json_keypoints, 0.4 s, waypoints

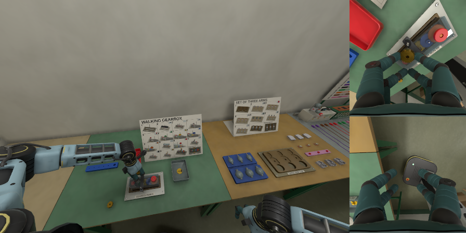R 261 -255 129, -1 0 -100, -95 -32 0, 41, tips 19 -29 131, 19 28 131, -19 28 131, -19 -29 131. L 366 281 114, -5 2 -100, -43 -90 1, 23, tips 19 19 131, 19 -20 132, -19 -7 127, -19 8 127. Base. Camera 136 17 779, 74 15 -66, 20 -98 0
{"right": {"points": [262.0, -255.0, 248.6, 290.4, -245.2, 128.4, 232.4, -264.7, 128.7], "thumb": [18.8, -29.0, 131.3], "index": [18.6, 28.4, 130.8], "middle": [-18.6, 28.4, 131.2], "ring": [-18.6, -29.1, 130.6]}, "left": {"points": [371.6, 279.5, 233.8, 356.7, 262.0, 114.1, 375.1, 300.9, 113.8], "thumb": [18.7, 18.9, 130.9], "index": [18.6, -20.3, 131.6], "middle": [-18.6, -7.1, 127.4], "ring": [-18.6, 8.0, 127.3]}, "base": [0.0, 0.0, 0.000]}

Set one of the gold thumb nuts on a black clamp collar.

{"right": {"points": [261.8, -255.6, 248.5, 291.4, -245.0, 128.6, 232.3, -264.6, 128.4], "thumb": [18.8, -29.2, 131.3], "index": [18.6, 29.1, 130.8], "middle": [-18.6, 29.1, 131.2], "ring": [-18.6, -28.7, 130.7]}, "left": {"points": [379.5, 274.6, 229.8, 367.9, 263.7, 110.0, 380.0, 289.1, 109.9], "thumb": [18.7, 9.3, 128.0], "index": [18.6, -4.3, 126.5], "middle": [-18.6, -6.4, 127.2], "ring": [-18.6, 6.9, 126.9]}, "base": [-0.1, -0.4, 0.000]}
